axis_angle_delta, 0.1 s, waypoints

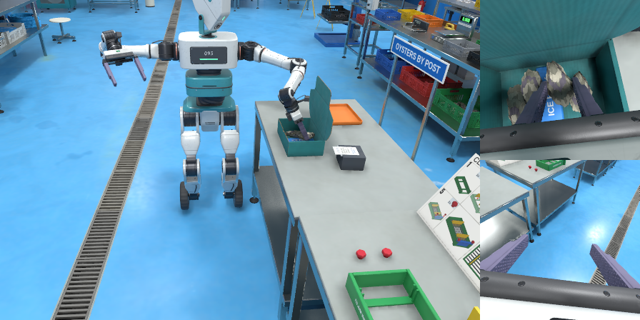R 515 -371 379, 71 40 -58, 49 -87 0, 128. L 507 489 67, 0 47 -88, 100 0 -1, 50. Base. Camera 2205 -39 972, -85 9 -52, 10 100 2

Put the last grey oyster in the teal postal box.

right position: 0.0 0.0 0.0; rotation: -0.30 0.10 0.95 0.5
left position: 0.0 0.0 -1.4; rotation: -0.16 -0.60 0.78 0.4; gripper: 4.0
base: 0.0 0.0 0.0
